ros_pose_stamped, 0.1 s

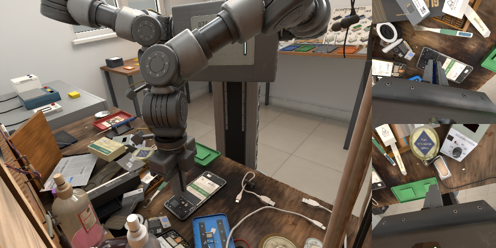R 367 -140 92, 0 0 -100, -42 -91 0, 0. L 570 -5 44, 0 0 -100, -97 23 0, 8. Base. Camera 915 199 425, -80 -38 -47, -37 92 -11
right_pose: {position: {x: 0.3669, y: -0.1399, z: 0.0920}, orientation: {x: 0.976, y: -0.216, z: 0.001, w: 0.001}}
right_gripper: {position: 0.0000}
left_pose: {position: {x: 0.5701, y: -0.0047, z: 0.0437}, orientation: {x: -0.619, y: 0.785, z: 0.000, w: 0.002}}
left_gripper: {position: 0.0083}
base: {forward: 0.0000, left: 0.0000, turn_left: 0.000}

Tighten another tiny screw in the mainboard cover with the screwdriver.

right_pose: {position: {x: 0.3673, y: -0.1399, z: 0.0920}, orientation: {x: 0.976, y: -0.216, z: 0.001, w: 0.001}}
left_pose: {position: {x: 0.5702, y: -0.0048, z: 0.0415}, orientation: {x: -0.414, y: 0.910, z: 0.004, w: 0.000}}
left_gripper: {position: 0.0002}
base: {forward: 0.0001, left: 0.0000, turn_left: 0.000}
